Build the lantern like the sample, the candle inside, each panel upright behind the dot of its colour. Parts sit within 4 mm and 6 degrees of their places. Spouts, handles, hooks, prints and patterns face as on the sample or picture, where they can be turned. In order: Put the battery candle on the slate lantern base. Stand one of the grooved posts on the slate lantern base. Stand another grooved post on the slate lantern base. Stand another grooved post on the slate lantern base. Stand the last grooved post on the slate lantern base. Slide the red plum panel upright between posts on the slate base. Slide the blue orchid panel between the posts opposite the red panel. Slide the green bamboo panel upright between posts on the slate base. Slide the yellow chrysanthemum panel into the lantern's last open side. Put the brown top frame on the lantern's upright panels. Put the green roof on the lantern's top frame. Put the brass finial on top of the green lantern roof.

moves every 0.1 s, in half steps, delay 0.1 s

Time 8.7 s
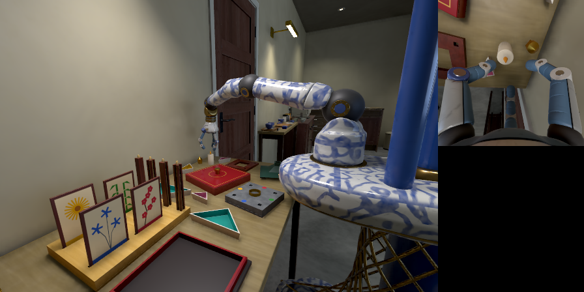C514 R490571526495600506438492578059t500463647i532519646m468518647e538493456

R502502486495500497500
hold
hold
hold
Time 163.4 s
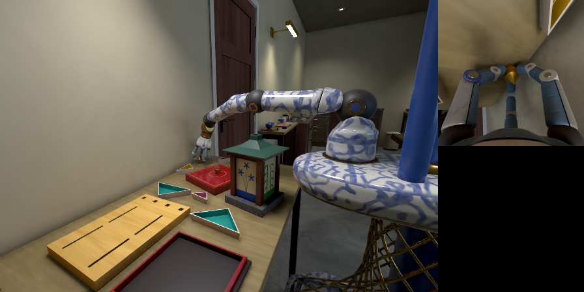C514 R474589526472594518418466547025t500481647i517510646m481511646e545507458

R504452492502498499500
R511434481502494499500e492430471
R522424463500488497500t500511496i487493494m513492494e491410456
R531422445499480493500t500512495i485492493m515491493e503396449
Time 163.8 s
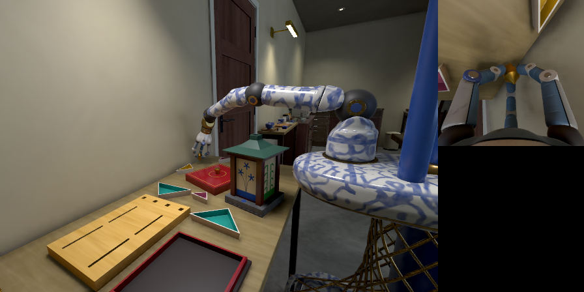C514 R476579524472594518417466544025t500481647i517510646m481511646e544493452

R538428429500470490500t500513494i484491492m516490492e513394449
R544436420500460490500e522398450
R546444416499454488500
R547448414500452487500
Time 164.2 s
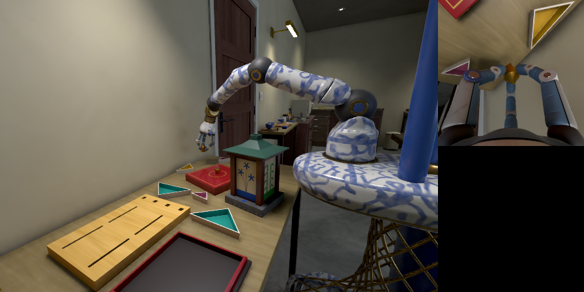C514 R483566511473595513408470527024t500481647i517509646m481511646e546476443

R549454413499450488500
R549456410497450490500
R549458413497450490500
R548458412498448491500
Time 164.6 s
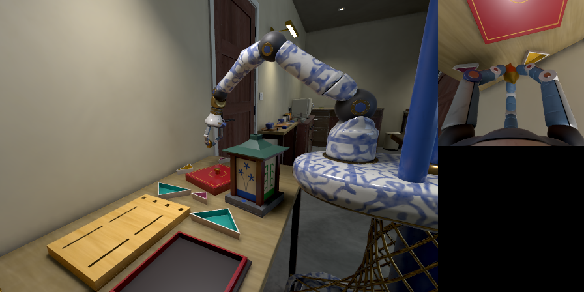C514 R493556492477597504403477494024t500481647i517509646m481511646e555459435

R549458410497448492500
R550458412496450495500
R549460410495450497500
R548458412495448497500
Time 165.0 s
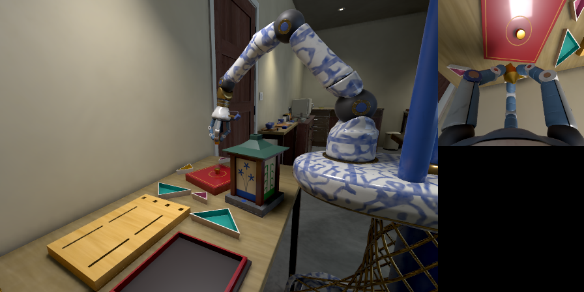C514 R503548474481598495411480459024t500481647i517509646m481511646e566446428

R548458412495448497500
R549458413494450499500
R550458412493450501500
R549458410493448501500
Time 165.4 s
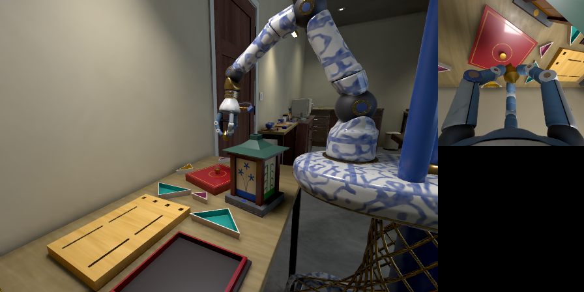C514 R515539453485598485434479428024t500481647i517509646m481511646e583436421

R548458412492450503500
R548458412492452503500
R549458410492458503500
R548458412494466505500
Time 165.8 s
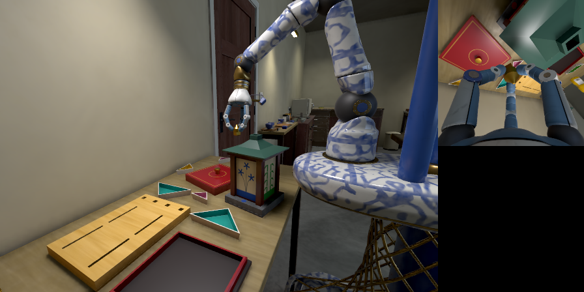C514 R525530434489596476463474411024t500481647i517509646m481511646e598431416

R547464414495474504500
R544472420496484501500
R533486438497492500500
R518502465
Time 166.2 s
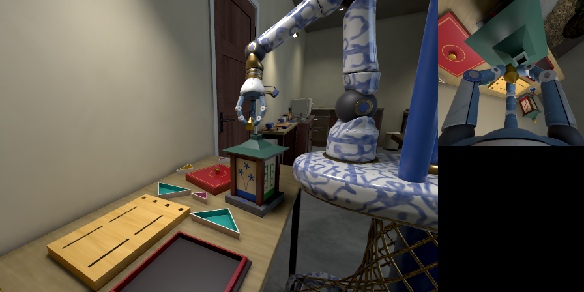C514 R535524416491596472479470407024t500481647i517509646m481511646e611429412

R507510487
R500510497
hold
R500502500
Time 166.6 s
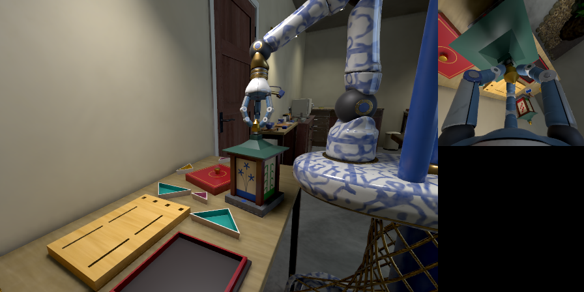C514 R537526413491595472479470407024t500481647i517509646m481511646e612429411

R500500500
hold
hold
R500502500502498499500
R499508498503496498500
